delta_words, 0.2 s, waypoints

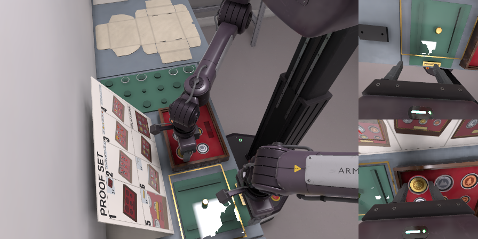R 9 783 438, 0 100 0, -23 0 97, 55. L 174 723 234, 0 100 0, -23 -1 97, 81. Base. Camera 822, -1 81 58, 100 1 0

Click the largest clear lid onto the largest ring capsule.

R right 1 down 2 tipaway 0 open 10 L right 0 tipaway 0 B500500500
